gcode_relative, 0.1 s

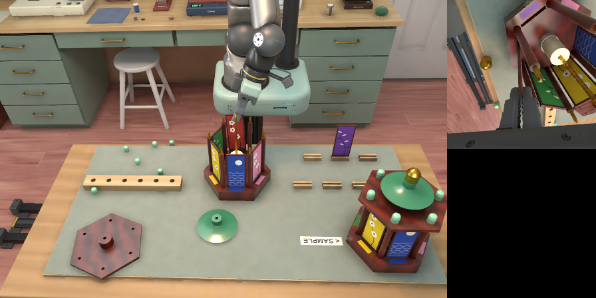R 350 -22 172, 14 -36 -92, 99 -1 15, 3. Camera 1188 8 820, -74 -6 -67, -5 100 -4

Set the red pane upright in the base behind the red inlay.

G91 G1 X-0.2 Y0.5 Z-2.1 A0.2 B0.0 C0.0 S0.0
